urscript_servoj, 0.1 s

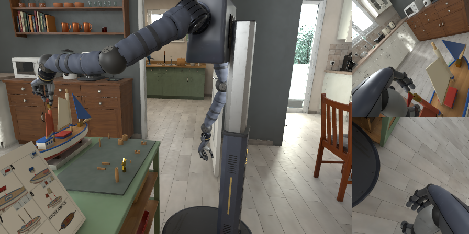R joints -14 9 -1 36 -1 -20 2, 88 -339 577, -56 -15 -81, 83 -6 -56, 31, tips 15 24 124, 21 70 125, 4 70 125, -12 70 122, -28 73 110. L joints 47 42 -42 60 77 -45 -25, 693 350 1054, 14 -11 -98, -91 38 -17, 33, tips 15 -23 124, 24 -71 126, 6 -71 125, -10 -40 66, -21 -39 59. Torso joints 909. Base. Camera -230 1140 1286, 34 -90 -27, -93 -36 1
servoj([-0.2393, 0.1621, -0.0144, 0.6264, -0.0199, -0.3404, 0.0310]) # right
rq_move(173) # right
set_thumb([0.015, 0.024, 0.124]) # right
set_index([0.021, 0.070, 0.125]) # right
set_middle([0.004, 0.070, 0.125]) # right
set_ring([-0.012, 0.070, 0.122]) # right
set_little([-0.028, 0.073, 0.110]) # right
servoj([0.8283, 0.7365, -0.7247, 1.0530, 1.3387, -0.7867, -0.4450]) # left
rq_move(167) # left
set_thumb([0.015, -0.023, 0.124]) # left
set_index([0.024, -0.071, 0.126]) # left
set_middle([0.006, -0.071, 0.125]) # left
set_ring([-0.010, -0.040, 0.066]) # left
set_little([-0.021, -0.039, 0.059]) # left
set_torso([0.909])
set_base([0.000, 0.000, 0.0000])

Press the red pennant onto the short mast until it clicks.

rq_move(172) # right
set_ring([-0.012, 0.071, 0.122]) # right
set_little([-0.027, 0.073, 0.110]) # right
servoj([0.8217, 0.7556, -0.7601, 1.1316, 1.1480, -0.7647, -0.1310]) # left
rq_move(166) # left
set_index([0.024, -0.071, 0.125]) # left
set_middle([0.007, -0.071, 0.125]) # left
set_little([-0.021, -0.040, 0.059]) # left
set_base([0.000, 0.000, -0.0001])
